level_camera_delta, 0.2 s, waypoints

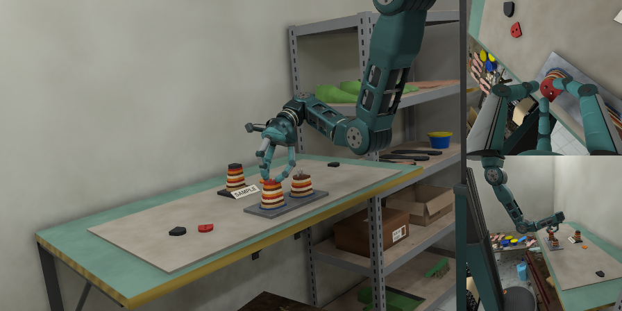R 67 301 1193, -35 87 -34, 65 49 58, 31, tips 0 -19 150, 22 13 153, -23 13 153. Base. Camera 409, -2 20 98, 99 11 0

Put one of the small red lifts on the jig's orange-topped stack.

R500501500500500500485t500500500i491495496m509494496 B500500500
